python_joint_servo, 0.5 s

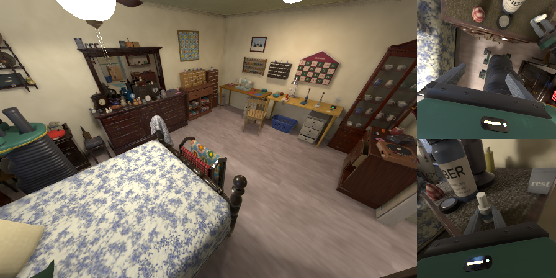R joints 9 79 10 109 131 62 -14, 526 -14 58, 61 67 -42, 74 -67 0, 29. L joints -9 -14 -10 142 -3 52 1, 283 206 335, 0 0 -100, 0 -100 0, 110. Torso joints 778. Base. Camera -676 2420 1204, -57 -58 -58, -71 70 1
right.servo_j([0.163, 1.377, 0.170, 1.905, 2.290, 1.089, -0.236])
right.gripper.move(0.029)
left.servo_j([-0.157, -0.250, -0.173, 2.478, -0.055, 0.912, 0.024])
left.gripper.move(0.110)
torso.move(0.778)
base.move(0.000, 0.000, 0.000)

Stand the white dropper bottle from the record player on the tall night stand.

right.servo_j([0.158, 1.360, 0.169, 1.925, 2.306, 1.070, -0.243])
right.gripper.move(0.053)
left.servo_j([-0.157, -0.256, -0.172, 2.478, -0.056, 0.917, 0.025])
